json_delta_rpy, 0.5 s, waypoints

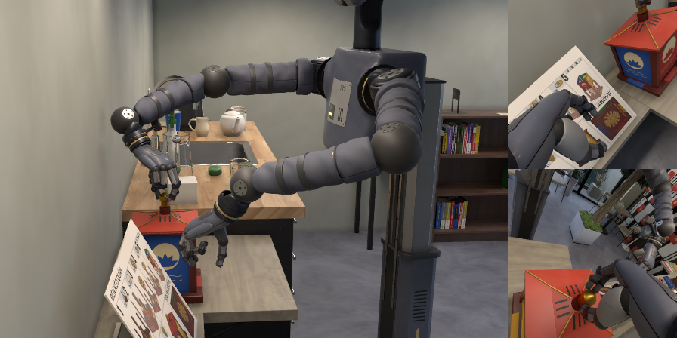R 573 -60 269, -5 5 -100, -67 74 7, 26, tips 15 27 124, 24 68 125, 7 68 125, -10 40 66, -22 39 60. L 521 251 203, -7 -12 -99, -87 50 0, 44, tips 15 -17 124, 23 -76 126, 6 -77 126, -10 -40 66, -22 -39 59. Base. Camera 771 1583 735, -25 -94 -23, -97 26 1

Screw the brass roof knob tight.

{"right": {"position": {"x": -0.8, "y": -0.9, "z": -0.8}, "rotation": {"roll": -0.2, "pitch": 0.1, "yaw": -11.6}, "grip": 0.06, "thumb": {"thumb_x": 2.0, "thumb_y": 16.2, "thumb_z": -4.8}, "index": {"index_x": -1.3, "index_y": -8.1, "index_z": -1.6}, "middle": {"middle_x": -1.0, "middle_y": -8.5, "middle_z": -3.1}, "ring": {"ring_x": 0.2, "ring_y": 0.4, "ring_z": -4.4}, "little": {"little_x": 1.5, "little_y": 0.5, "little_z": -4.4}}, "left": {"position": {"x": -0.2, "y": -0.8, "z": 0.4}, "grip": 0.45, "thumb": {"thumb_x": 0.1, "thumb_y": 0.5, "thumb_z": 0.0}, "index": {"index_x": 0.0, "index_y": 0.1, "index_z": 0.0}, "middle": {"middle_x": 0.0, "middle_y": 0.2, "middle_z": 0.0}, "ring": {"ring_x": -0.1, "ring_y": -0.6, "ring_z": -0.8}, "little": {"little_x": 0.2, "little_y": 0.0, "little_z": 0.0}}}
